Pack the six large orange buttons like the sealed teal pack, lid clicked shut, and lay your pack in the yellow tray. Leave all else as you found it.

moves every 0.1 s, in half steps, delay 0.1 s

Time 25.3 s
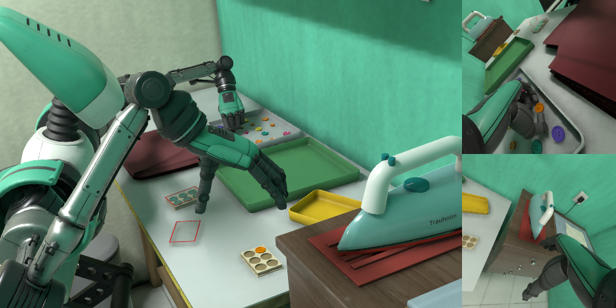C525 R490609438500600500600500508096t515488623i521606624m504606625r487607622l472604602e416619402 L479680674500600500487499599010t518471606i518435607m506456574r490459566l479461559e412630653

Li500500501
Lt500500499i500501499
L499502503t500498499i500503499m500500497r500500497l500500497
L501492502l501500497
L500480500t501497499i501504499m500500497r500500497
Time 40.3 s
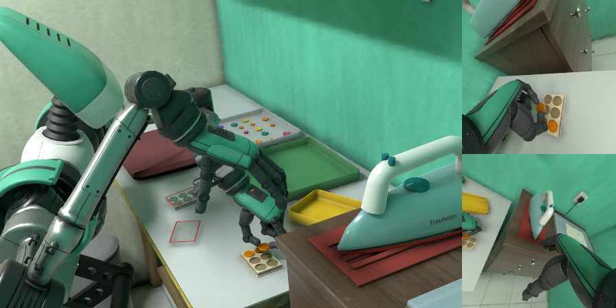C525 R490609438500600500600500508096t515488623i521606624m504606625r487607622l472604602e416619402 L499672499499600501410499543008t518470607i518438608m506456565r490458558l478459553e463627594

hold
hold
L501512502
L501524504
L501528504
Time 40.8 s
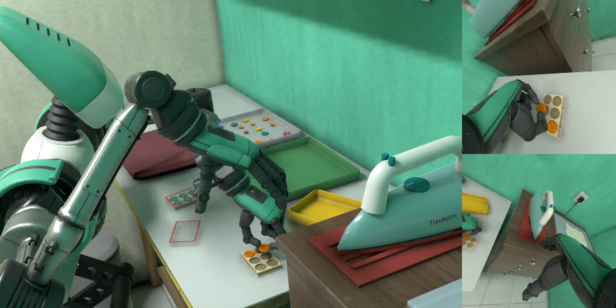C525 R490609438500600500600500508096t515488623i521606624m504606625r487607622l472604602e416619402 L499674499499600501410499543008t518470607i518438608m506456565r490457558l478459553e463628594

L501524502
L500514500
hold
hold
L500502500500496500500t500497499i501504499
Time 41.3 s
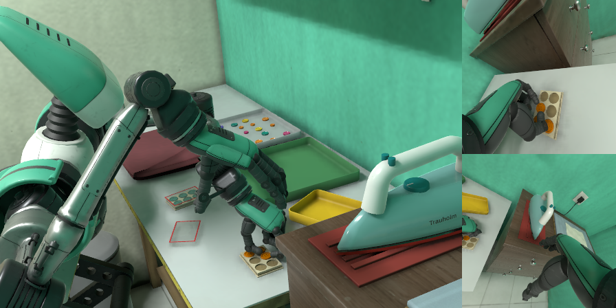C525 R490609438500600500600500508096t515488623i521606624m504606625r487607622l472604602e416619402 L499678499500600500410499543008t518470607i518438607m506456565r490457558l478459553e463630595

L500502500500494500500t500499500i500501500
Lt500501500i500499500
Lt500502500
Lt500503500i500497500
hold
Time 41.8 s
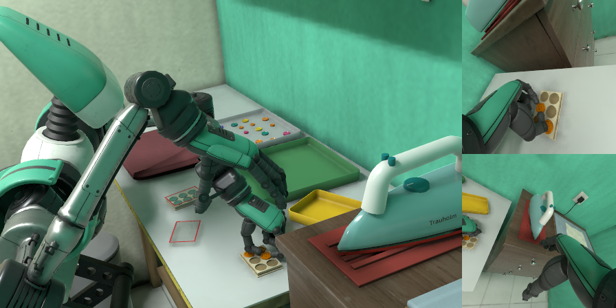C525 R490609438500600500600500508096t515488623i521606624m504606625r487607622l472604602e416619402 L500678499500600500409500541010t518471607i518437607m506456565r490457558l478459553e463630594

Lt500503500i499497500
L499488503t500506501i499493501m500500502r500501501l500501501
L499466504t499505501i498493501m500501505r500500503e499478504
L502448523500496500500t499502500i499495501m500500506r500502506l501502503e498470518
L505446551500492500500i500499500m500500506l501502503e491474541
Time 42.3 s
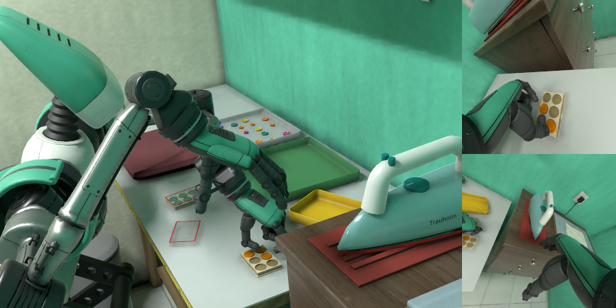C525 R490609438500600500600500508096t515488623i521606624m504606625r487607622l472604602e416619402 L500672501500600500408500540019t517477607i517429608m506456569r490458561l478460554e463626596

L507462580500488500500t500499499i500501500m500500505l500500502e483484565
L508480601500484500500r500500502l500500502e475492581
L507496610501482502500r500500502e469500585
L510500613501482502500l501501503e462504585
L510498613500484500500l500500502e455502584
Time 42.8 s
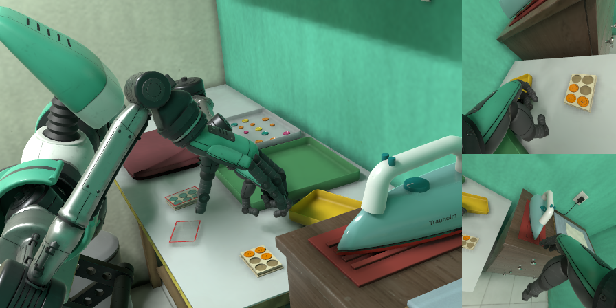C525 R490609438500600500600500508096t515488623i521606624m504606625r487607622l472604602e416619402 L502666527500600500404500526018t517476606i517430608m506456574r490460566l479461558e456624617

L508500612500484500500l500500502e451504577
L508498612502482499500e447502572
L508498614503482501500e443502567
L508500614501484502500e440504564
L510498613500484500500e436502559
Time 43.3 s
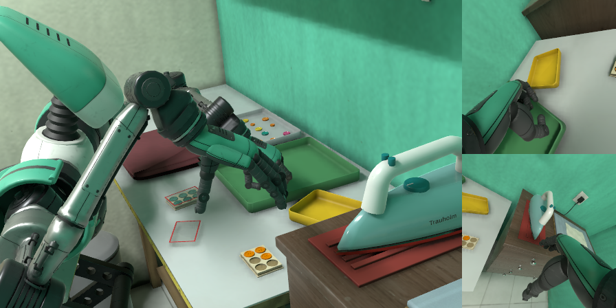C525 R490609438500600500600500508096t515488623i521606624m504606625r487607622l472604602e416619402 L505666558500600500401500511018t517476606i517430608m506456574r490460566l478461560e441625637

L509500611500482500500e437502550
L509498611502482499500e439500543
L508500612503482501500
L509500611501484502500
L512498612500484500500
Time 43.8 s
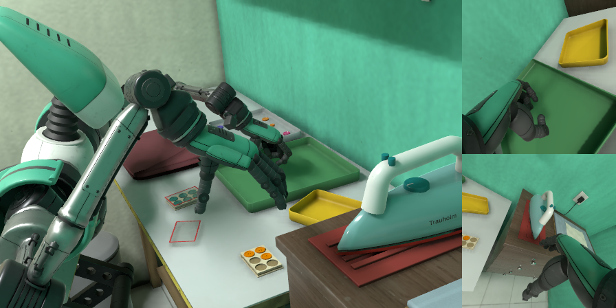C525 R490609438500600500600500508096t515488623i521606624m504606625r487607622l472604602e416619402 L508666588499600500400499495018t517476606i517430608m506456574r490460566l478461560e424626648

L510498613500482500500
L508498612500482500500
L508500612502484499500
L509500611502484499500
L510500613500482500500e467494509
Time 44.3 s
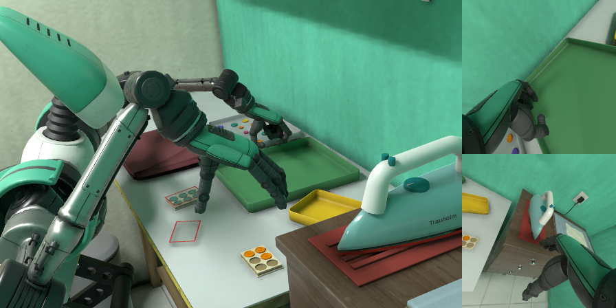C525 R490609438500600500600500508096t515488623i521606624m504606625r487607622l472604602e416619402 L510666618500600500402500479018t517476606i517430608m506456574r490460566l478461560e412627654

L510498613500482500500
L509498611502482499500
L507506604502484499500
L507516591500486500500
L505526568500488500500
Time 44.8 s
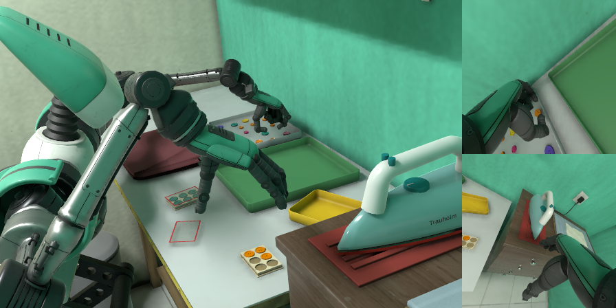C525 R490609438500600500600500508096t515488623i521606624m504606625r487607622l472604602e416619402 L513668646499600500406499465018t517476606i517430608m506456574r490460566l478461560e407627655

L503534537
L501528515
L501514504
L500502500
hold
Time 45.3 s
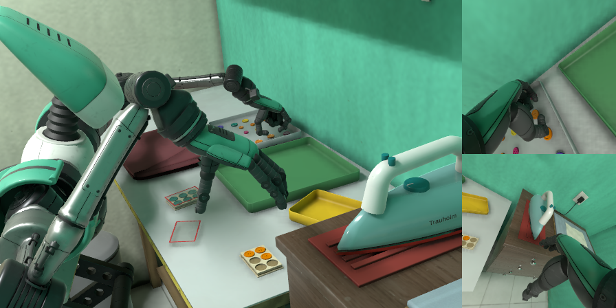C525 R490609438500600500600500508096t515488623i521606624m504606625r487607622l472604602e416619402 L514673652499600500407499462018t517476606i517430608m506456574r490460566l478461560e407628655

hold
L499478503
L498460507500502500500
L497462510500514500500
L497480510500526500500
L498492511499534498500
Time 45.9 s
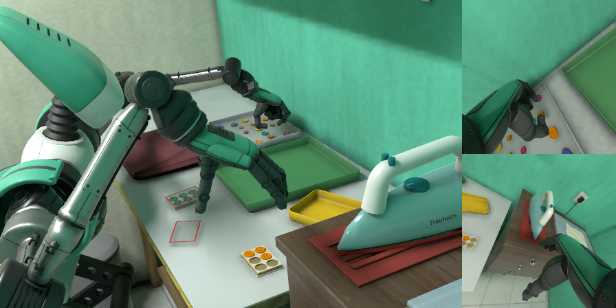C525 R490609438500600500600500508096t515488623i521606624m504606625r487607622l472604602e416619402 L513667653499600500405499468018t517476606i517430608m506456574r490460566l478461560e406627655

L498496511499536498500
L498496511500538500500
L498498511500538500500
L498502511500536500500
L497504510500534500500
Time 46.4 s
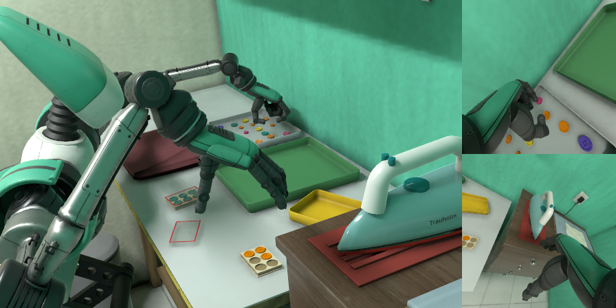C525 R490609438500600500600500508096t515488623i521606624m504606625r487607622l472604602e416619402 L513666656500600501400500502018t517476606i517430608m506456574r490460566l478461560e405628655

L497510510498530501500
L497518510498524501500
L497528510500514500500
L498532507
L497524503
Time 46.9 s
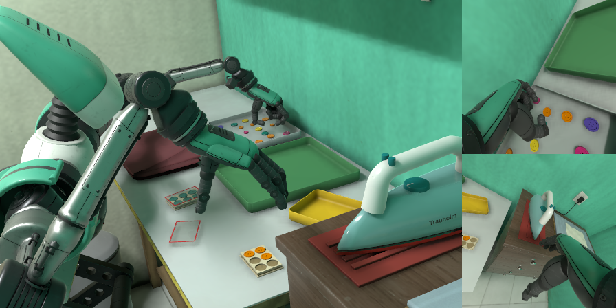C525 R490609438500600500600500508096t515488623i521606624m504606625r487607622l472604602e416619402 L512672659499600500403499522018t517476606i517430608m506456574r490460566l478461560e407629655

hold
hold
hold
L499512498e498494501
L501524497
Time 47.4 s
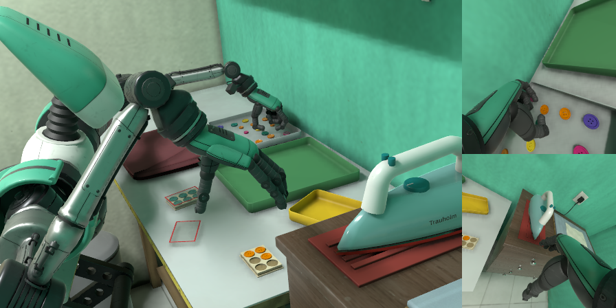C525 R490609438500600500600500508096t515488623i521606624m504606625r487607622l472604602e416619402 L512674659500600500403499522018t517476606i517430608m506456574r490460566l478461560e406629655

L502526499
L500526500
L500514500
hold
hold
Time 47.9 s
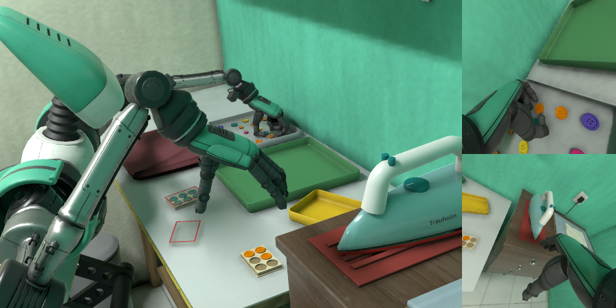C525 R490609438500600500600500508096t515488623i521606624m504606625r487607622l472604602e416619402 L512679659500600500402500522018t517476606i517431607m506456574r490460566l478461560e406629655

hold
Lt500495500i500505500
hold
hold
L498502501i500504501
Lt500499500i500504501
